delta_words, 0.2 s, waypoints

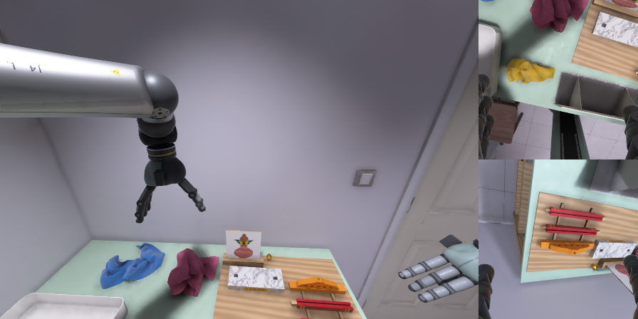R 505 461 273, -36 92 13, -92 -32 -25, 126, tips 0 -76 145, 23 98 133, 0 74 147, -23 98 133. L -178 277 350, 0 100 0, 99 0 13, 126, tips 0 76 145, 23 -74 147, 0 -74 147, -23 -74 147. Base. Camera 782, 0 36 93, 100 0 0

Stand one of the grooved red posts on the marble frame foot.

R left 25 down 46 away 7 ccw 8 tipleft 1t500500500i500504496m500500500r500505496 L right 0 tipaway 0 B500500500
